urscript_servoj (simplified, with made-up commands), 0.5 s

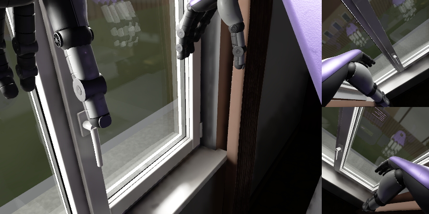R joints 4 127 34 116 -65 70 -136, 582 -426 1436, 2 3 -100, 100 0 2, 157, tips 26 -10 217, 37 172 220, 7 175 219, -22 175 213, -49 175 183. L joints 143 25 -85 101 104 -98 78, 559 68 1510, 0 0 -100, -100 0 0, 168, tips 26 19 216, 37 -182 218, 7 -183 219, -22 -184 213, -49 -181 180. Torso joints 474. Camera 207 243 1657, 58 -68 -45, -78 -62 -6
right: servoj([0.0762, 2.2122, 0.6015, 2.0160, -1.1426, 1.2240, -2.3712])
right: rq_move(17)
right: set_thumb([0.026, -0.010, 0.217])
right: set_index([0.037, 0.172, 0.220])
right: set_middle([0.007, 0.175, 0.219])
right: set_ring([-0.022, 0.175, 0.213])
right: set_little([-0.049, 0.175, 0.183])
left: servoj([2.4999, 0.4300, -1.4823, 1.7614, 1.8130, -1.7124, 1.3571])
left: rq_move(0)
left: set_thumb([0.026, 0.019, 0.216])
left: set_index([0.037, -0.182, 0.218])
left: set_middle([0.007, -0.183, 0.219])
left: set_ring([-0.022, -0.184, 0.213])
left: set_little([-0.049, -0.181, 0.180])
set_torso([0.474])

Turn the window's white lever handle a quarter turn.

right: servoj([0.3294, 1.9430, 0.2863, 2.1877, -1.2289, 0.9917, -2.2898])
right: rq_move(87)
right: set_thumb([0.026, 0.016, 0.218])
right: set_index([0.037, 0.149, 0.219])
right: set_middle([0.007, 0.151, 0.219])
right: set_ring([-0.022, 0.152, 0.213])
right: set_little([-0.048, 0.156, 0.191])
left: servoj([2.4994, 0.4315, -1.4823, 1.7641, 1.8131, -1.7117, 1.3586])
